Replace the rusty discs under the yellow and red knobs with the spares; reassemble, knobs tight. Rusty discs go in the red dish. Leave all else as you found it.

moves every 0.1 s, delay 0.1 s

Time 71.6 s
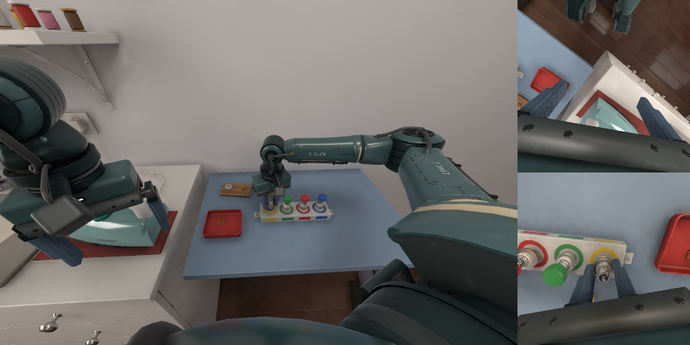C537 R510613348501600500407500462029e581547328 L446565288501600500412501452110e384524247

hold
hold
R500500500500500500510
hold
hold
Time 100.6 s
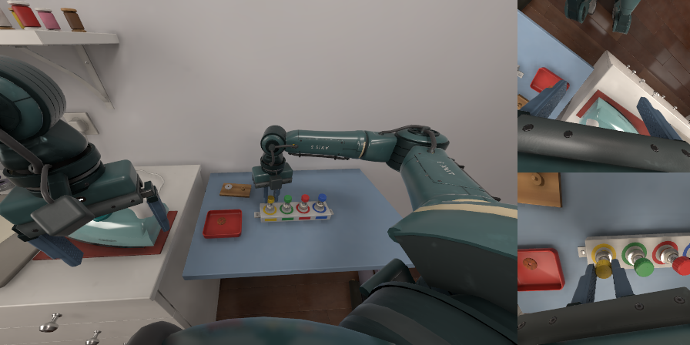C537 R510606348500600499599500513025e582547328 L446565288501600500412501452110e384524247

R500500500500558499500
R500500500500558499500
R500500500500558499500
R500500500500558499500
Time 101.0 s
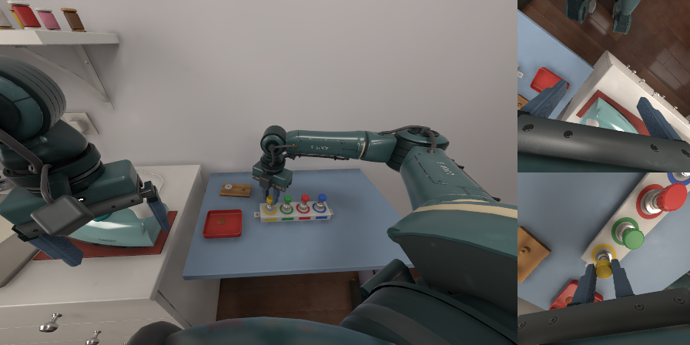C537 R510606348500600499576499435025e582547328 L446565288501600500412501452110e384524247

R500500500500558500500e500499500
R500500500500554500500
R500500500500535500500
R500500500500514500500
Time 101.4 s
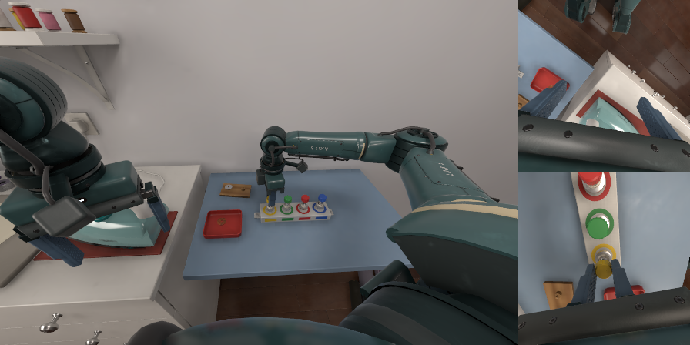C537 R512604348500600499508499400025e583546328 L447563289501600500412501453110e385522248

hold
hold
R500500500500500500510
R500500500500500500508
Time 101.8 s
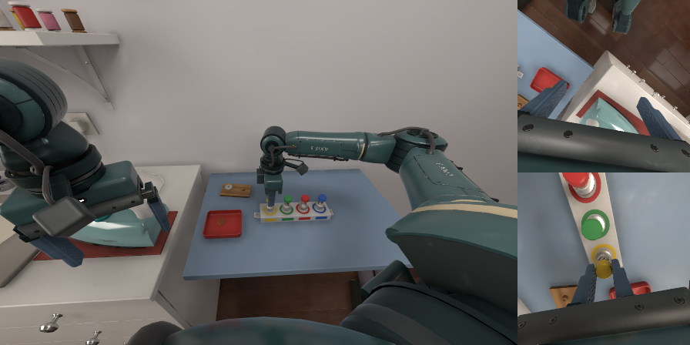C537 R512604348500600499503499400025e583546328 L447563289501600500412501453110e385522248

hold
hold
R500500500500496500500
R500500500500477500500
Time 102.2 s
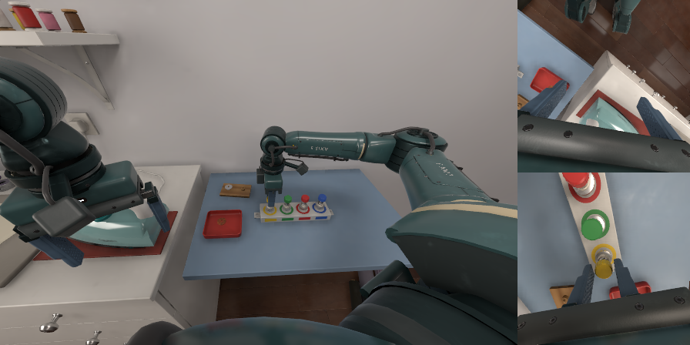C537 R512604348500600499503499400033e583546328 L447563289501600500412501453110e385522248

R500500500500457500500
R500500500500447499500
R500500500500444499500
R500500500500444500500e501496500
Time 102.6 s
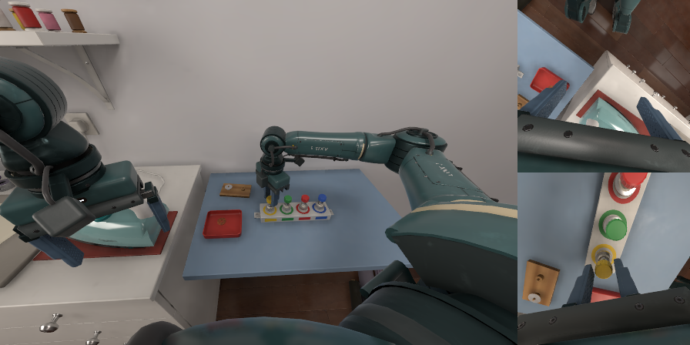C537 R512604348501600500559499420033e583546328 L447563289501600500412501453110e385522248

R500500500499444500500
R500500500500444500500
R499500500500444500500
R500500500500444500500
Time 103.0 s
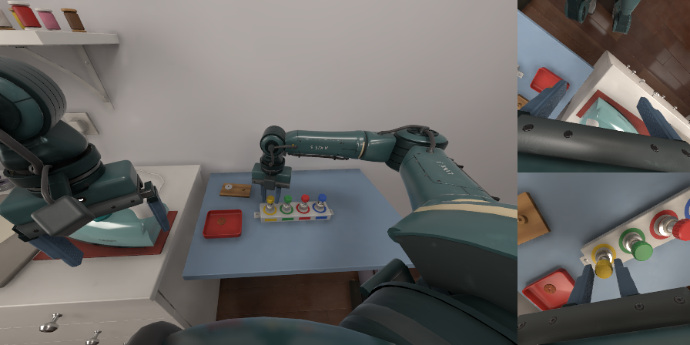C537 R510606348501600500599499488033e582547328 L446565288501600500412501452110e384524247

R500500500500444500500
R500500500500444500500e500498500
R500500500500444500500
R500500500500444500500
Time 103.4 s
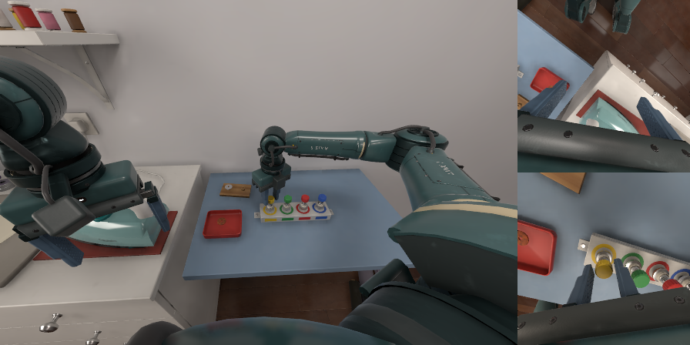C537 R512604348500600500578500563033e583545328 L447563289501600500412501453110e385522248

R500500500499444500500
R500500500499444500500e498497501
R500500500500444500500
R500500500500444500500
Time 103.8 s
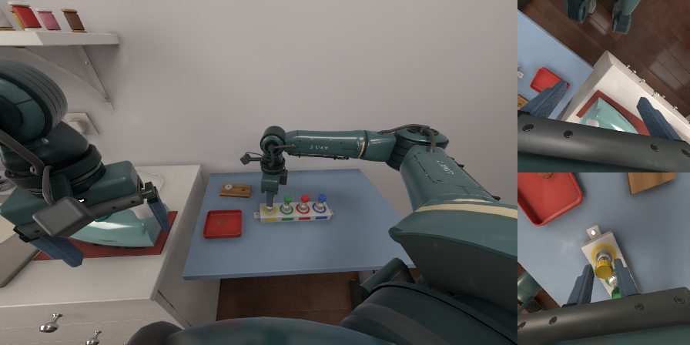C537 R512605348501600499508501600033e583544328 L447563289501600500412501453110e385522248

R500500500500444500500
R500500500500444500500
R500500500500444500500
R500500500500444500500e501496500
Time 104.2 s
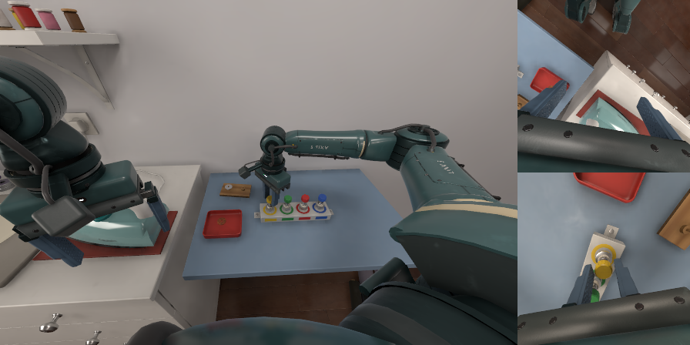C537 R512604348500600499434501575033e583544328 L447563289501600500412501453110e385522248

R500500500500444500500
R500500500500444500500
R500500500500444499500
R500500500500444499500
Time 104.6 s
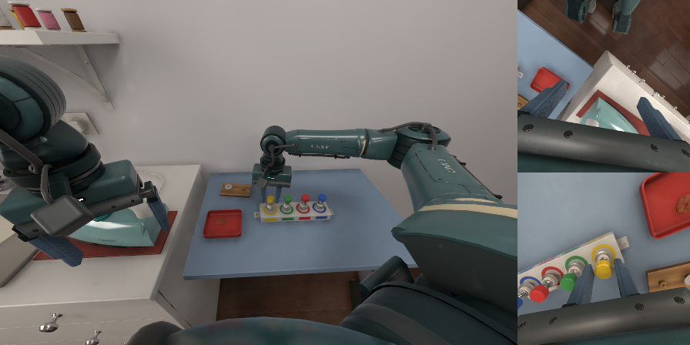C537 R510606348500600500400500504033e582545328 L446565288501600500412501452110e384524247

R500500500499447500500
R500500500499466500500
R500500500500487500500
hold
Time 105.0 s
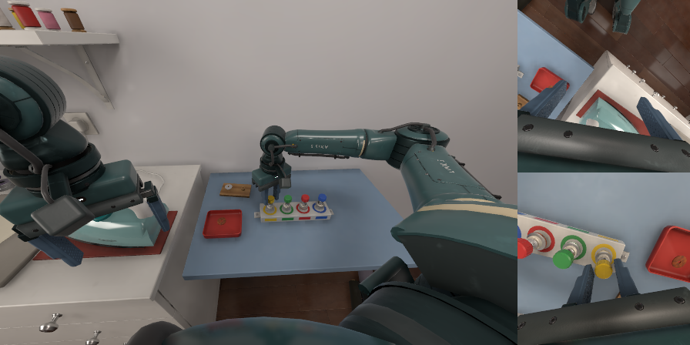C537 R510606348501600499416500446033e582545328 L446565288501600500412501452110e384524247

R500500500500500500485
hold
hold
hold
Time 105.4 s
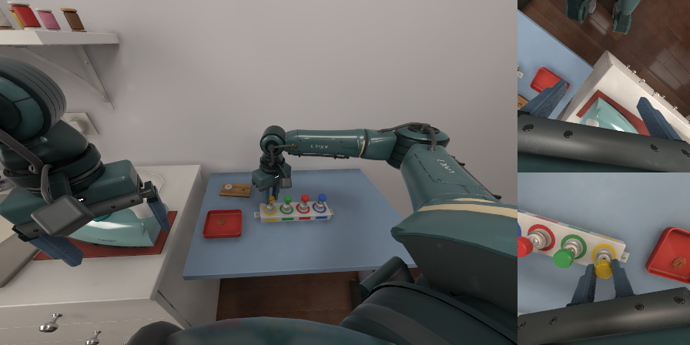C537 R510606348501600499416500446025e582545328 L446565288501600500412501452110e384524247

R500500500500504500500
R500500500500523500492e501496500
R500500500500543500500
R500500500500553500500
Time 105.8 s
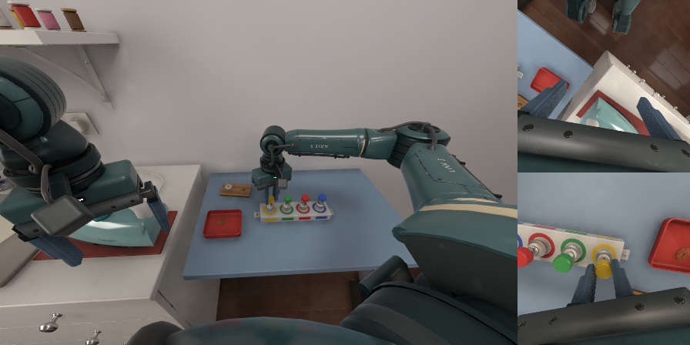C537 R510606348501600499406500465025e582545328 L446565288501600500412501452110e384524247

R500500500500555500500
R500500500501556500500
R500500500501556500500
R500500500501555500500
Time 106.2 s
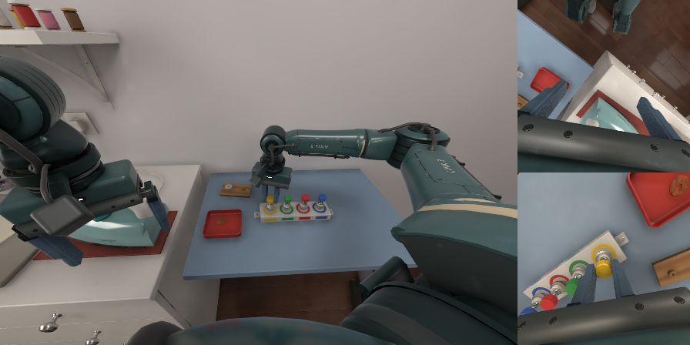C537 R510606348501600499409501542025e582545328 L446565288501600500412501452110e384524247

R500500500501555500500e500499500
R500500500501556500500
R500500500501556500500
R500500500501556500500
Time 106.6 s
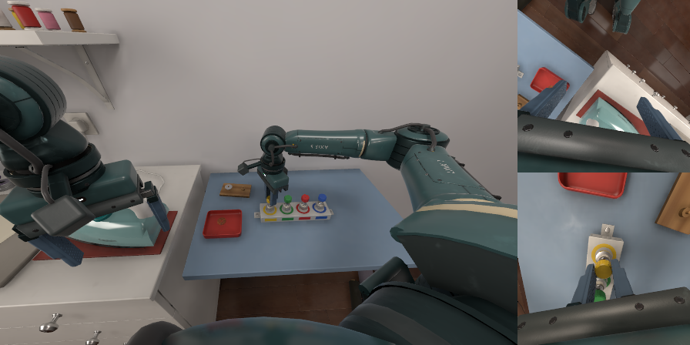C537 R510606348500600499467501594025e582546328 L446565288501600500412501452110e384524247

R500500500501556500500
R500500500501556500500e500499500
R500500500501555500500
R500500500501555499500
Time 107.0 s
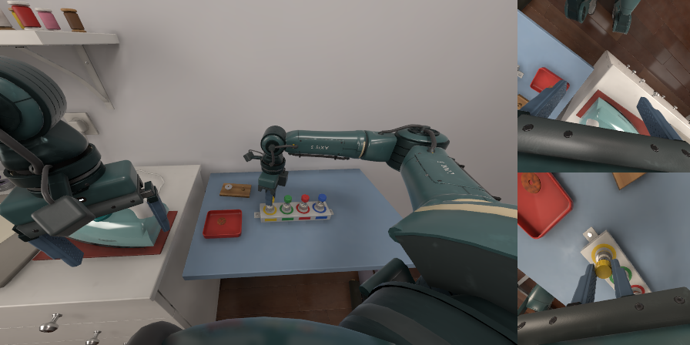C537 R510606348500600499545501589025e582546328 L446565288501600500412501452110e384524247

R500500500501556499500
R500500500501556499500e498499501
R500500500501556499500
R500500500500556499500
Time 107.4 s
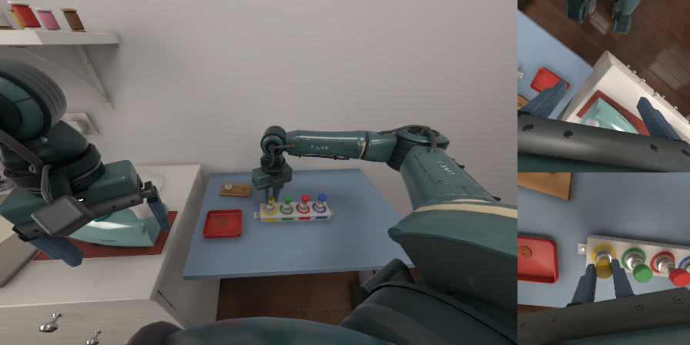C537 R510606348500600499595500530025e582547328 L446565288501600500412501452110e384524247

R500500500500555499500
R500500500500555499500
R500500500500555499500e498499501
R500500500500549499500
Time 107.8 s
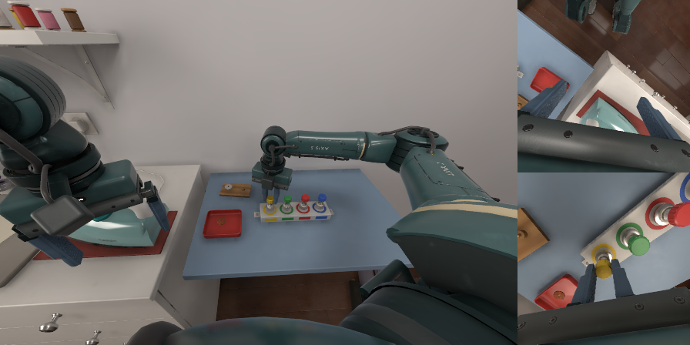C537 R510606348500600499588500453025e582547328 L446565288501600500412501452110e384524247

R500500500500542499500
R500500500500535499500
R500500500500529500500
R500500500500524500500
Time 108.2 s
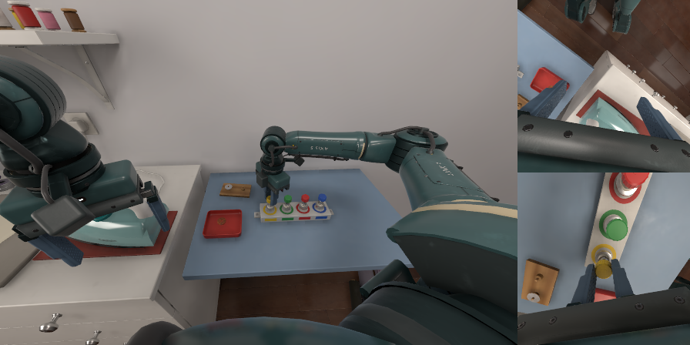C537 R510606348501600500548499412025e582547328 L446565288501600500412501452110e384524247

R500500500500519500500
R500500500500511500500
R500500500500505500500
hold
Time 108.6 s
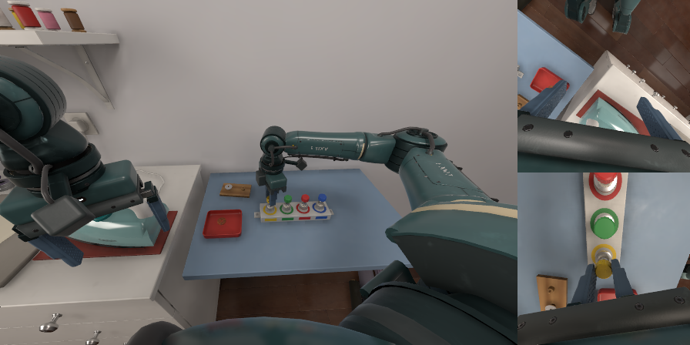C537 R510606348501600499529499404025e582548328 L446565288501600500412501452110e384524247

hold
R500500500500501500512
hold
hold
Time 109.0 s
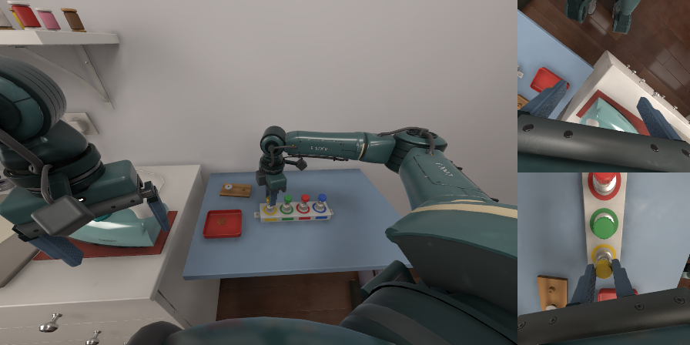C537 R510606348501600499528499404031e582548328 L446565288501600500412501452110e384524247

hold
R500499500500500500506
R500493500
R500485500
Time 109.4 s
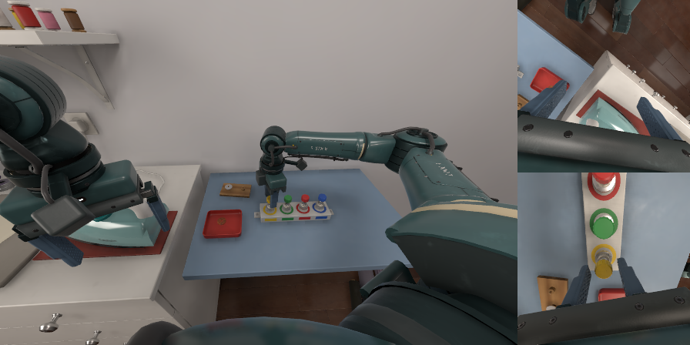C537 R510606348501600499528499404043e582548328 L446565288501600500412501452110e384524247

R504480500
R510479500
R522483501
R535488502
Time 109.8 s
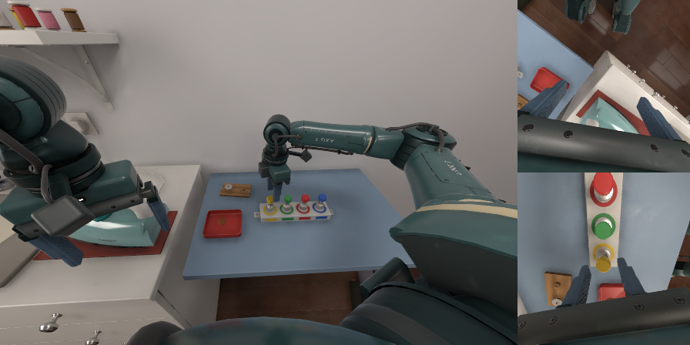C537 R513598348501600500528499404043e584545327 L446565288501600500412501452110e384524247

R544495502
R547500503
R543507503
R535512502
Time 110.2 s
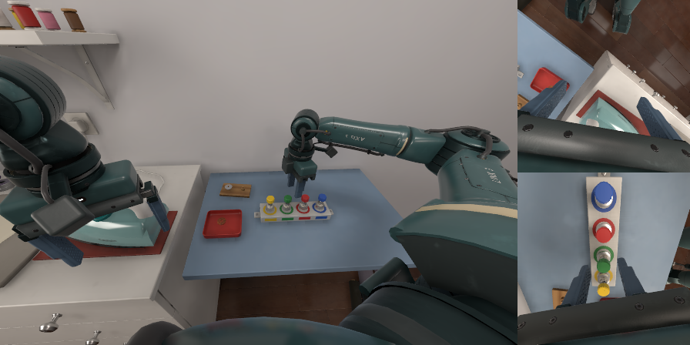C537 R531596349500600499528499404043e597544319 L446565288501600500412501452110e384524247

R521518501
R510521500
R503519500
R501514500
